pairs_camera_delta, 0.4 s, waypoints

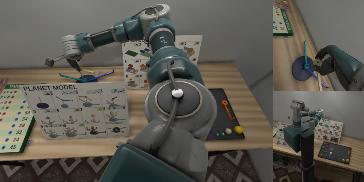R -321 -126 705, 1 51 86, -65 -65 39, 21, tips 15 29 124, 24 64 125, 6 66 125, -10 43 56, -22 42 51. Base. Head -62 58. Camera 693, 0 -53 -85

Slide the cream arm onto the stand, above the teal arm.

position x=+1 y=+22 z=+35 rotation rx=-2.1 ry=-2.1 rz=+1.3 grip=-15 thumb thumb_x=+2 thumb_y=+19 thumb_z=-6 index index_x=-2 index_y=-9 index_z=-3 middle middle_x=+0 middle_y=-11 middle_z=-4 ring ring_x=+0 ring_y=+0 ring_z=+0 little little_x=+1 little_y=+0 little_z=+0 | base forward=+0 left=+0 turn_left=+0.0
